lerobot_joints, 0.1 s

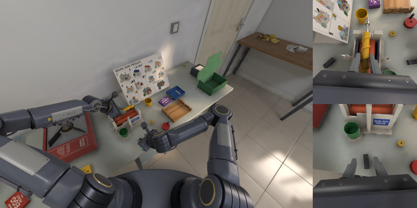R joints 19 89 66 133 47 -76 72, 344 79 888, 42 45 -79, 73 -68 0, 44. L joints 56 42 56 111 124 -27 -28, 511 216 937, 43 -40 -81, -80 -58 -14, 23. Torso joints 542. Base. Camera 50 1 1551, 64 0 -77, 0 -100 0
{"right_j1.pos": 18.6, "right_j2.pos": 88.5, "right_j3.pos": 66.4, "right_j4.pos": 132.7, "right_j5.pos": 47.3, "right_j6.pos": -76.4, "right_j7.pos": 72.0, "right_grip.pos": 40, "left_j1.pos": 55.8, "left_j2.pos": 42.0, "left_j3.pos": 56.5, "left_j4.pos": 111.2, "left_j5.pos": 123.7, "left_j6.pos": -26.9, "left_j7.pos": -28.1, "left_grip.pos": 21, "t1.pos": 541.9, "forward.pos": 0.0, "left.pos": 0.0, "turn_left.pos": 0.0}

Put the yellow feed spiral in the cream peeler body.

{"right_j1.pos": 18.6, "right_j2.pos": 88.6, "right_j3.pos": 66.4, "right_j4.pos": 132.7, "right_j5.pos": 47.3, "right_j6.pos": -76.4, "right_j7.pos": 72.0, "right_grip.pos": 40, "left_j1.pos": 55.1, "left_j2.pos": 42.7, "left_j3.pos": 54.7, "left_j4.pos": 111.4, "left_j5.pos": 122.2, "left_j6.pos": -25.5, "left_j7.pos": -27.4, "left_grip.pos": 16, "t1.pos": 542.0, "forward.pos": 0.0, "left.pos": 0.3, "turn_left.pos": 0.0}
